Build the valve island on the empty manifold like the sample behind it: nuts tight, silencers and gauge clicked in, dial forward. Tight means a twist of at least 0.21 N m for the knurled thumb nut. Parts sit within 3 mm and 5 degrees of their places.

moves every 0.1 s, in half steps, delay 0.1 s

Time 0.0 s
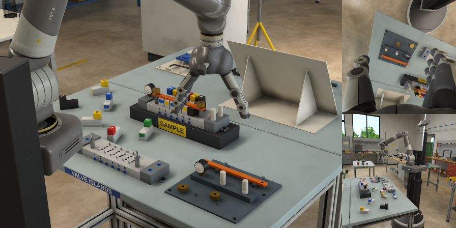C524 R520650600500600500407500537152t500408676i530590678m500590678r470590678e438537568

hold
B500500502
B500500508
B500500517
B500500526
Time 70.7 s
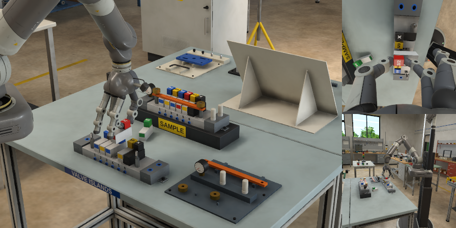C524 R455691666500600500436500424022t500476675i530595676m500521678r470596676e429557596

R501506501
R501508501499500501500
R497518500
R500528500
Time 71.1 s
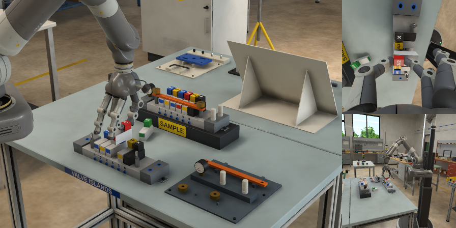C524 R455693667497600497436496424022t500476675i530595676m500521678r470596676e431559598

R501536499
R500538500
R497532500
R500522500
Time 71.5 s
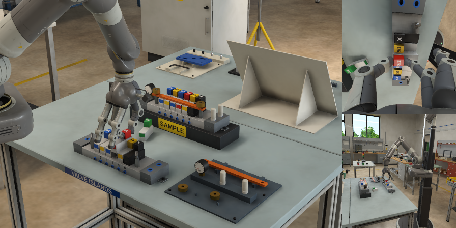C524 R455701666497600497436496424022t500476675i530595676m500521678r470596676e436563600

R500512500
hold
hold
hold
R500498500
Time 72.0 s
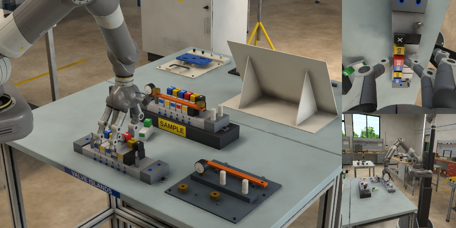C524 R455703667497600497436496423022t500476675i530595676m500521678r470596676e437565601

hold
R500500500
R500504500
R500510500
R500512500
R499510501
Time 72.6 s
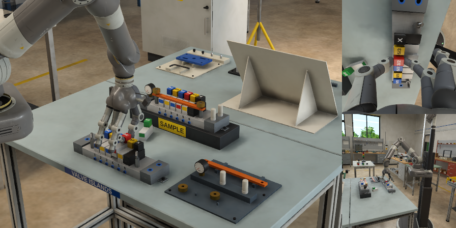C524 R455705666497600497436496424022t500476675i530595676m500521678r470596676e438565601

R499508501
R500508500
R500506500
hold
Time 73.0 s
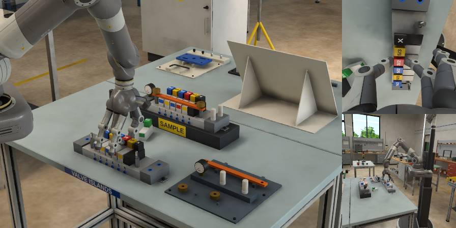C524 R455707667497600497436496423022t500476675i530595676m500521678r470596676e439567602

hold
R500502500t500511496m500481493
R501504499t500503499m500494498
R500500500t500499500m500501500
R500494500t500498500m500502500
R500486500t500497500m500503500
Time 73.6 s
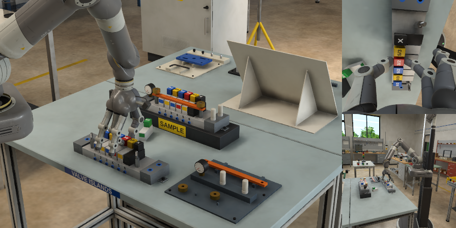C524 R455707667497600497436496423024t500475675i530595676m500522678r470596676e439567602

R501476499500502500500t500495500i500502499m500504500r500502499
R510462496500510500500t500491501i500515492m500509500r500515491
R521452494500522500500t500493501i500520488r500520488
R543462484499544501500i500520487r500520487e485490478
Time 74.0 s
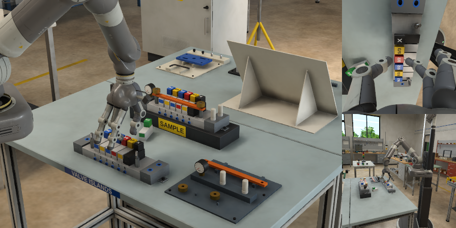C524 R457700666497600498432496427037t500468676i530603673m500529678r470603672e436563601

R562478478499564501500i500515489m500502500r500515490
R573494473500574500500i500511492r500510492
R575502471500578500500i500507494r500507495
R573504473500580500500
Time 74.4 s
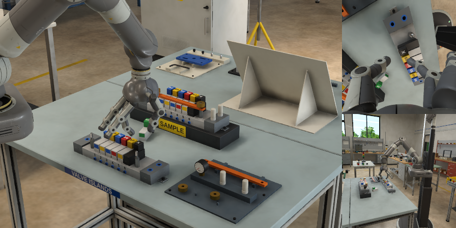C524 R470696661496600499405496468044t500466676i530622659m500532678r470622660e434563597

R576506473500580500500
R576506473500578500500
R575504471500578500500i500501499r500501499e517520495
R575504471500578500500
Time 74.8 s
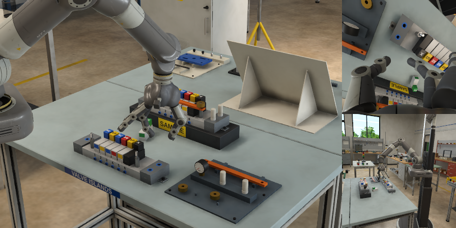C524 R487697655495600502404495529044t500466676i530624657m500532678r470623658e437566597

R576506470500580500500
R575504471500580500500r500502498
R573504473500578500500
R575504471500578497500
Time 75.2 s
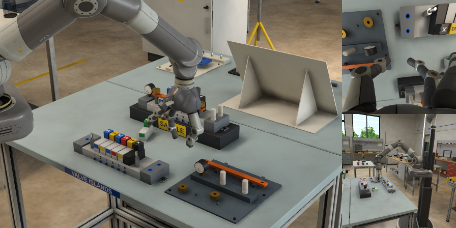C524 R501698650495600504433494574044t500466676i530624657m500532678r470623658e442571597

R575504471500580497500
R573506473500580500500e520528509
R574504474500578500500
R574506474501578499500
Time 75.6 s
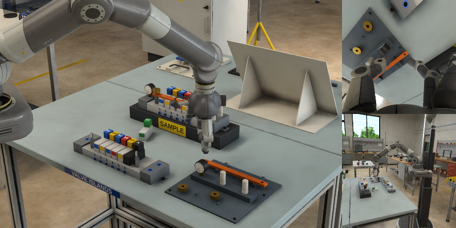C524 R520699643499600506496494600044t500466676i530625657m500532678r470623659e446576600

R573506473500578497500
R566514474500572497500
R559524478500564497500
R543534484499546499500
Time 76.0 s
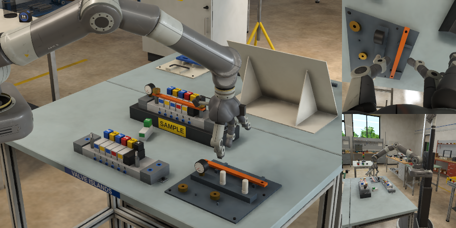C524 R535702637503600506550493586044t500466676i530625657m500532678r470623659e451584604

R524538491500526500500
R509532495
R501520499500502497500
R499508501
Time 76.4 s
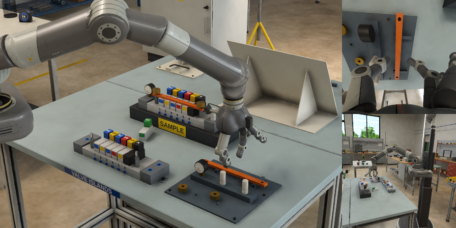C524 R540709635504600505565494576044t500466676i530625657m500532678r470623659e455592607

hold
hold
R500500500
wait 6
R499518501t500505500m500495500r500502498
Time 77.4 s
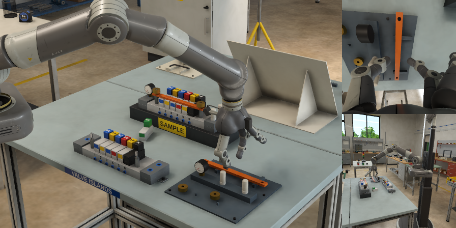C524 R540710635505600505565493576044t500466676i530625657m500532678r470623659e455592607

R499536501
R500544500t500505500m500495500
R500540500t500505500m500495500
R499530499t500505500m500495500
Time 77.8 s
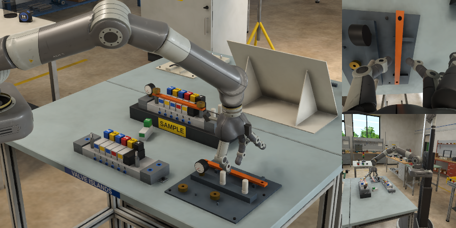C524 R540715636504600505565493576036t500469676i530625657m500529678r470622659e456596607

R499516499t500505500m500495500
R501506499t500505500m500495500
Rt500505500m500495500
Rt500505500m500495500
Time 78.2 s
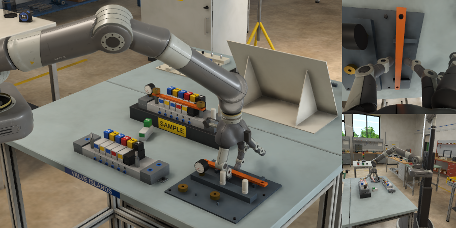C524 R540720635505600505565493576024t500475676i530625657m500522678r470622659e457598608

Rt500505500m500495500
Rt500505500m500495500
Rt500501500m500499500
Rt500512495i500497503m500480491r500501499
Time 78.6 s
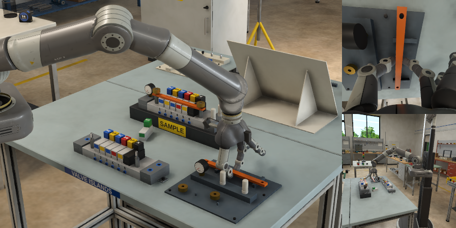C524 R540720635505600505565493576015t500480676i530625657m500518679r470622659e457598607

Rt500525488i500495504m500462479r500497502
Rt500534481i500493506m500451467r500494505
Ri500492506r500492506
R500498500i500492506r500494504
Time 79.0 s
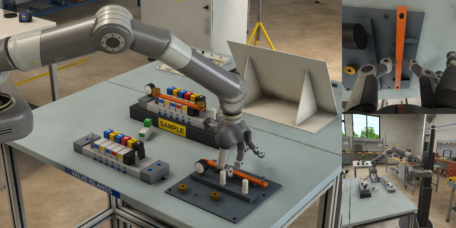C524 R540720635505600505565493576011t500482675i530619661m500516677r470615665e457598607

R500488500i500492506m500452468r500496503
R500476500i500492505r500499501e495488491
R497456500i500492505
R494438500i500492505
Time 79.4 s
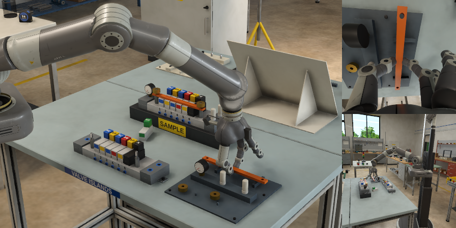C524 R540718635505600505565493576011t500482675i530611667m500516677r470608671e456597607

R480418508i500492505
R459412511i500492504
R429432517i500491504r500499500
R403458525
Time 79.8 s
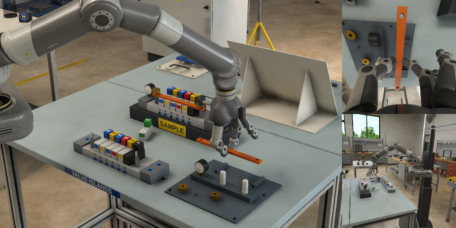C524 R534700637505600505565493576011t500482675i530600674m500516677r470608670e451583606

R390482532501500501500
R387494532t500532483i500498501r500495503
R386500530501500501500r500493504
R386500530e453446506
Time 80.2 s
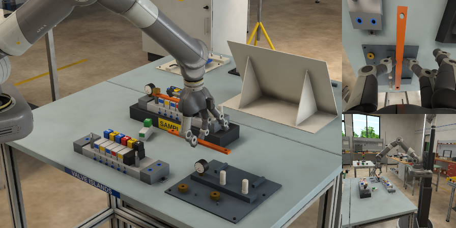C524 R513696643506600506565492576011t500482675i530595676m500516677r470606671e439566606

R384500532
R386500530r500497501
R387500532501498501500
R387498532
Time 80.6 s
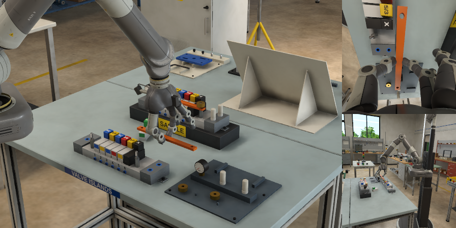C524 R484697650506600506565491576011t500482675i530594676m500516677r470599675e428554609

R387498529500500500500r500497501
R387500529
R393504529501500501500
R404506527
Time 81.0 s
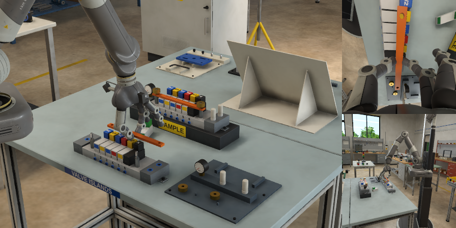C524 R459697657507600507564491576011t500482675i530594676m500516677r470596676e417545616

R426510520
R447514514
R473516506
R491514503
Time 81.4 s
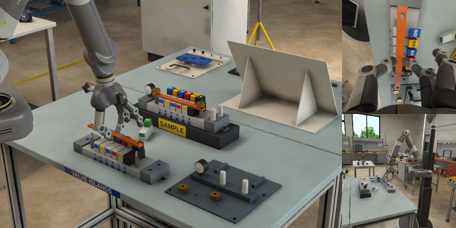C524 R445699661506600507564491576011t500482675i530594676m500516677r470596676e411542622

R499508501
hold
hold
hold
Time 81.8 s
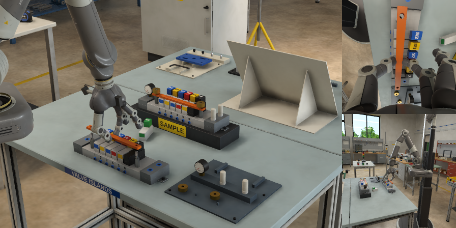C524 R444701661506600507564491576011t500482675i530594676m500516677r470596676e412543624

hold
R500500500
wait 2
R499502499501500499500
R500508497503500497500
R500510497504500496500
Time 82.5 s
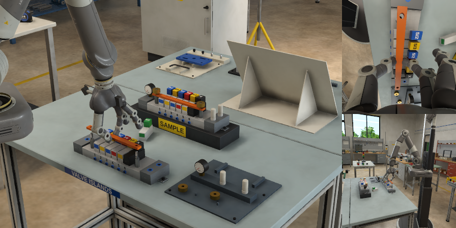C524 R444701661506600508564490576011t500482675i530594676m500516677r470596676e412543624

R499510499504500496500
R499510499
R500510500
R501512499503500494500
